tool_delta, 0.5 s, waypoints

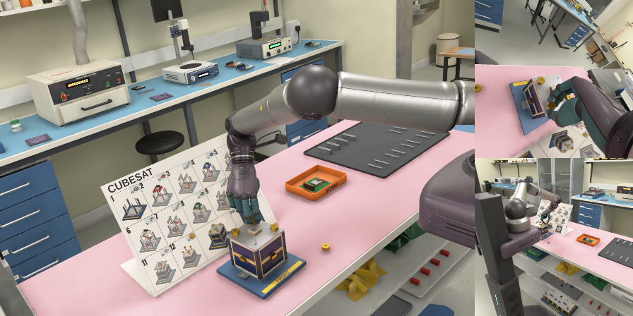R -42 597 961, 0 100 0, -10 0 -100, 10, tips 15 34 124, 24 60 125, 5 59 125, -9 41 58, -21 41 53. Base. Camera 1585, -6 41 91, 99 14 0

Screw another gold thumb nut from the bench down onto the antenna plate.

R501502499500500649490t503522491i498490496m500489495r499501498l500500499
